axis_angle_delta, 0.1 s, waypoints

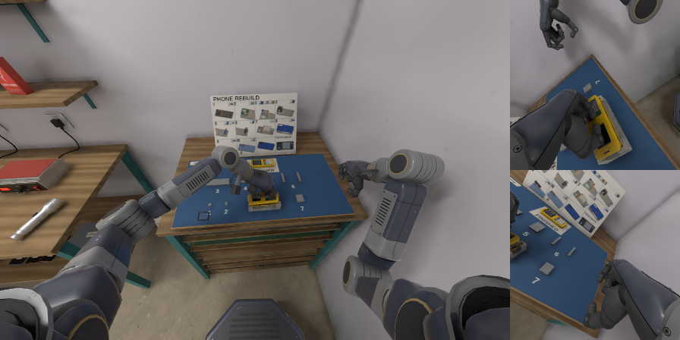R 469 -316 146, 0 1 -100, 100 6 0, 25, tips 16 19 107, 16 75 107, 6 43 74, -10 40 66, -21 39 59. L 489 -41 56, -2 -4 -100, -4 100 -4, 3, tips 18 -33 106, 19 -58 108, 7 -43 68, -10 -40 61, -21 -39 55. Base. Camera 114 -2 606, 69 -1 -72, -2 -100 0

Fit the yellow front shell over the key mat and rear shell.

right position: 0.0 0.0 0.0; gripper: 2.5; thumb: 0.0 0.0 0.0; index: 0.0 0.1 0.0; middle: 0.0 0.0 0.0; ring: 0.0 0.0 0.0; little: 0.0 -0.1 0.0
left position: 0.0 -0.3 1.0; rotation: 0.78 -0.40 0.47 2.5; gripper: 0.0; thumb: 0.1 -0.2 -0.2; index: 0.0 0.3 -0.1; middle: 0.0 0.0 -0.3; ring: 0.0 -0.1 -0.2; little: 0.0 -0.1 -0.2
base: 0.0 0.0 0.0
